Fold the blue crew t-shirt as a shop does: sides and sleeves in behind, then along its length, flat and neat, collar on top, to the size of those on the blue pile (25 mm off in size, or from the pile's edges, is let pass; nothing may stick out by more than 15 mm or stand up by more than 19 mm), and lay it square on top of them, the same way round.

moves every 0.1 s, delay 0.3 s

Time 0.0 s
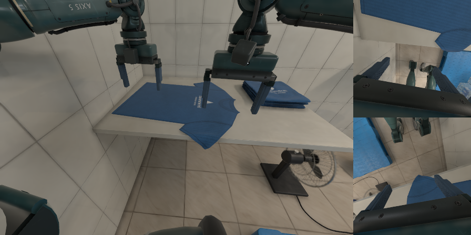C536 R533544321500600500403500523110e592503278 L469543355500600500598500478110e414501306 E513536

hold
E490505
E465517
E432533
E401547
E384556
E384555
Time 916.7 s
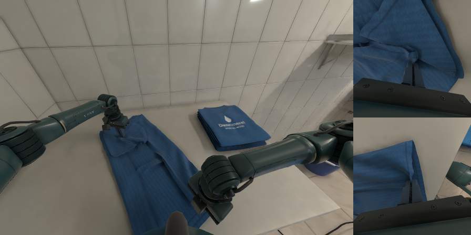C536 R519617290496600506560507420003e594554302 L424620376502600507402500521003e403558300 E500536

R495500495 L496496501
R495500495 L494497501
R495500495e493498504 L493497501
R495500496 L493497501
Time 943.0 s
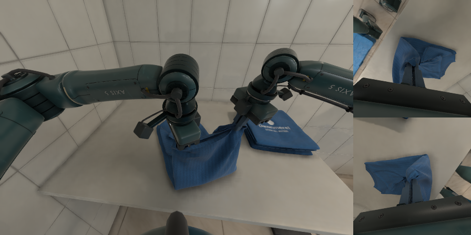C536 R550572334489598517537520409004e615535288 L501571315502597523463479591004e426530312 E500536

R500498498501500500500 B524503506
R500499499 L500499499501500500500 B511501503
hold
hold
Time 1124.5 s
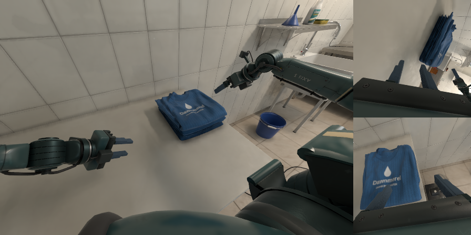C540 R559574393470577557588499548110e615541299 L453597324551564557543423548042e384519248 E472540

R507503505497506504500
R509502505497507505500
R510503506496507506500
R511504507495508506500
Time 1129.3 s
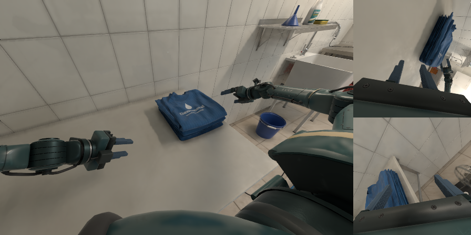C540 R579602420456557570586549514110e606546312 L453597324551564557543423548042e383520248 E472540

R494504507513494491500
R495504507512494491500
R495504507511494491500
R494503506511494492500
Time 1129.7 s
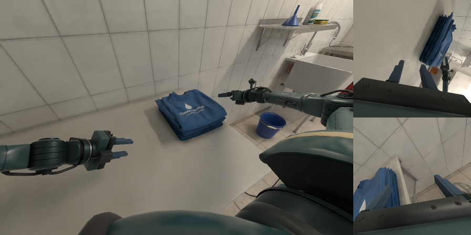C540 R576604424456548576589533531110e604549313 L453597324551564557543423548042e383519248 E472540

R493503505510494493500
R495503505509495493500
R494502504508495494500
R495502504508496494500
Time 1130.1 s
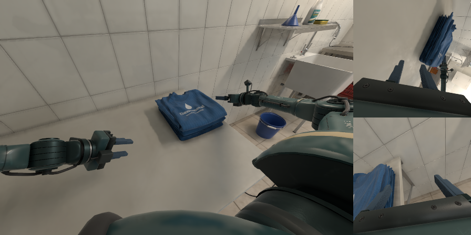C540 R574605427455541579589516543110e602554315 L453597324551564557543423548042e383519248 E472540

R495502503507497495500
R496502502505498496500e497502503
Re499499501
hold
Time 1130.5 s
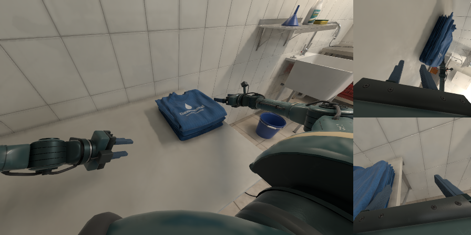C540 R571606429453536581587502550110e601558315 L453597324551564557543423548042e383519248 E472540

hold
R500500500
R499500500500499500500
R498500500
R497499499
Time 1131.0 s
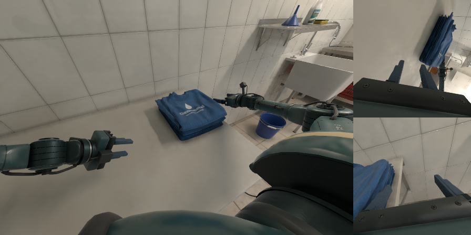C540 R571606429453535581587500550110e600558316 L453597324551564557543423548042e383519248 E472540

R495499498
R495500497
R495500497
R496500497
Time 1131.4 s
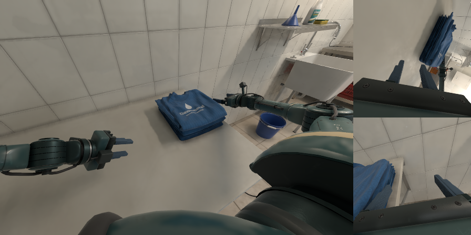C540 R569606429452535581586500551110e601558315 L453597324551564557543423548042e383519248 E472540

R496500498
R495500498
R494499497
R495500497
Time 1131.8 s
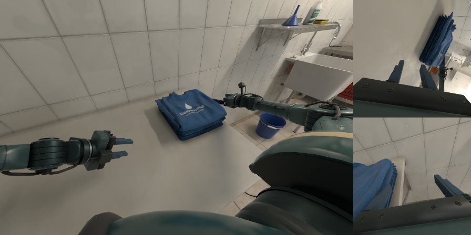C540 R567606427452535581586500551110e601558315 L453597324551564557543423547042e383519248 E472540

R495500497
R494500497
R495500498
R496500498
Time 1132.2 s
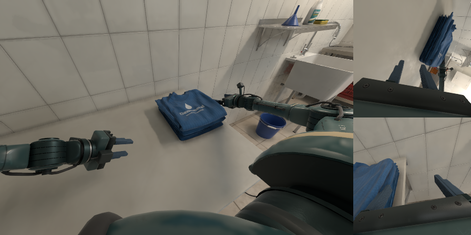C540 R565606426452535581586500551110e602557314 L453597324551564557543423547042e383519248 E472540

R497500498
hold
hold
R502500501
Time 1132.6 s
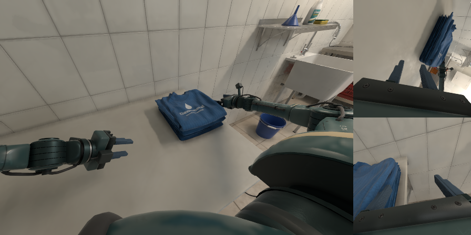C540 R563606425452535581586500551110e603557313 L453597324551564557543423548042e383519248 E472540

R505500503
R506500504
R505500505
R504499505501500501500
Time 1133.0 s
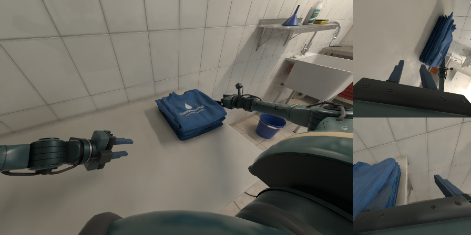C540 R564606426452535581586500551110e602557314 L453597324551564557543423548042e383519248 E472540

R504500505
R504501505
R502499505
R499500506
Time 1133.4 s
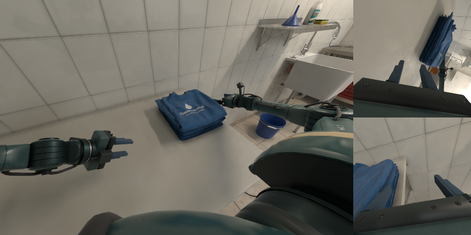C540 R566606428452534581586500551110e601559315 L453597324551564557543423548042e383519248 E472540

R497500509
R495500512
R494500514
R493500515
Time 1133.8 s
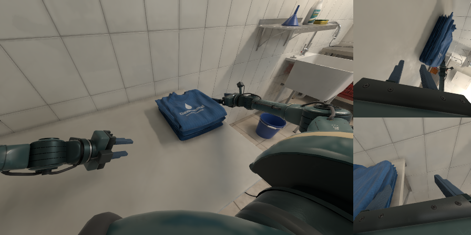C540 R566606431452534581586500551110e598559317 L453597324551564557543423548042e383519248 E472540

R492500516
R492500516
R492501515
R492500514
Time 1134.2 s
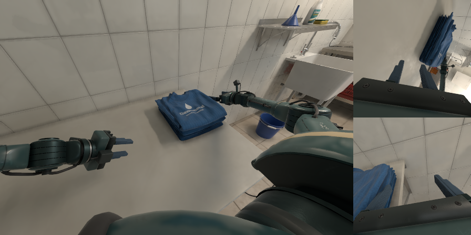C540 R563606437452534581586500551110e591561323 L453597324551564557543423548042e383519248 E472540

R492501512
R491501511
R491501510
R492501506
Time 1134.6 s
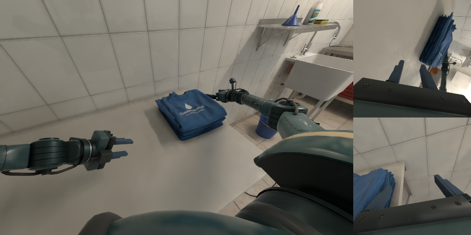C540 R560606443452534581586500551110e580563328 L453597324551564557543423548042e383519248 E472540

R494500502
R496500500
R497500499
R496500498
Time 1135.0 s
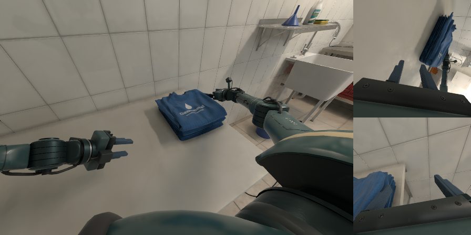C540 R556606446452534581586500551110e573564331 L453597324551564557543423548042e383519248 E472540

R496500498
R496500498
R496500498
R496500498
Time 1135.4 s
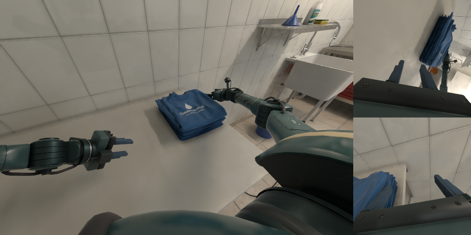C540 R554606446452534581586500551110e576564330 L453597324551564557543423548042e383519248 E472540

R496500498
R496500498
R496500498
hold
